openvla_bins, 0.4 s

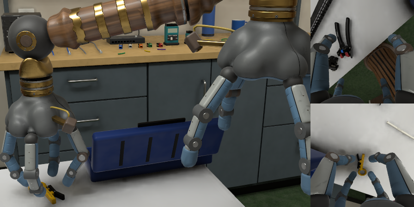R -220 151 766, 1 95 30, -100 0 3, 62, tips 0 -41 178, 40 0 178, 0 40 178, -40 0 178. L 152 61 550, 0 96 30, -30 -28 91, 195, tips 0 110 179, 110 0 179, 0 -110 179, -110 0 179. Camera 417, 0 -95 -30

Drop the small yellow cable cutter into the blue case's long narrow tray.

127 126 131 127 129 129 80 128 127 129 129 128 129 128 130 129 126 128 129 129 128 128 128 128 128 255 128 128 128 128 128 128 128 128 128 128 128 128
